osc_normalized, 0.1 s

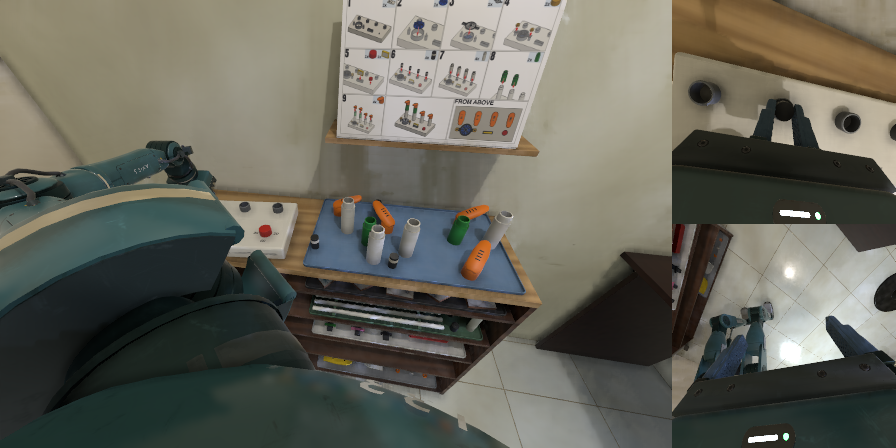R 282 -361 257, 0 0 -100, 0 -100 0, 110. L 180 805 88, 28 28 -92, 72 -69 0, 23. Base. Head 49 41. Camera 84 64 530, 49 57 -66, 76 -65 0

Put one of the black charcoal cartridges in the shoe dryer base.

[0.000, 0.000, 0.000, 0.000, 0.000, 0.000, -1.00, 0.000, 0.000, -0.005, 0.000, 0.000, 0.000, 0.75, 0.000, 0.000, 0.000, 0.000, 0.000]
